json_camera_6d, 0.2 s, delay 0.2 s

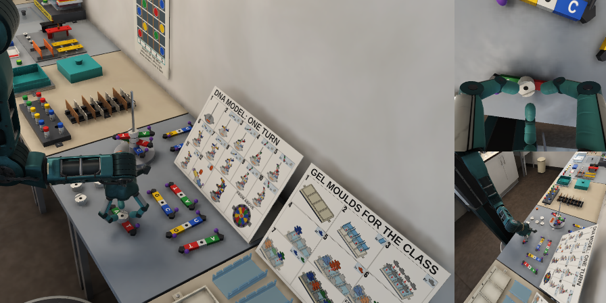R -299 183 1334, -8 80 59, 33 58 -75, 39, tips 0 -28 136, 24 14 137, -24 14 136. Base. Camera 1016, 8 -79 -61
{"arm": {"position": [-0.299, 0.183, 1.334], "rotation": [0.941, -0.134, 0.309, 0.328, 0.578, -0.747], "gripper": 0.039, "thumb": [0.000, -0.028, 0.136], "index": [0.024, 0.014, 0.137], "middle": [-0.024, 0.014, 0.136]}, "base": [0.000, 0.000, 0.000]}

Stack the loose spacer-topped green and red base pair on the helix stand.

{"arm": {"position": [-0.268, 0.202, 1.312], "rotation": [0.995, 0.034, 0.094, 0.054, 0.611, -0.790], "gripper": 0.032, "thumb": [0.000, -0.027, 0.136], "index": [0.021, 0.012, 0.135], "middle": [-0.022, 0.012, 0.135]}, "base": [0.000, 0.000, 0.000]}
